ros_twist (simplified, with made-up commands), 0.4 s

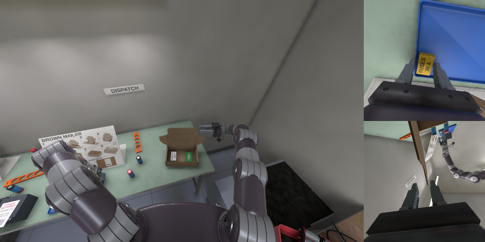R 576 -127 241, 1 100 0, -100 1 6, 31. L 331 543 26, 4 0 -100, -23 97 -1, 48. Base. Camera 26 2 847, 72 0 -69, 1 -100 0

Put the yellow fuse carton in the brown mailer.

right_twist: {linear: {x: 0.000, y: 0.000, z: 0.000}, angular: {x: 0.00, y: 0.00, z: 0.00}}
right_gripper: {position: 0.031}
left_twist: {linear: {x: 0.000, y: 0.001, z: 0.000}, angular: {x: -0.01, y: 0.01, z: -0.01}}
left_gripper: {position: 0.042}
cmd_vel: {linear: {x: 0.000, y: 0.000}, angular: {z: 0.000}}
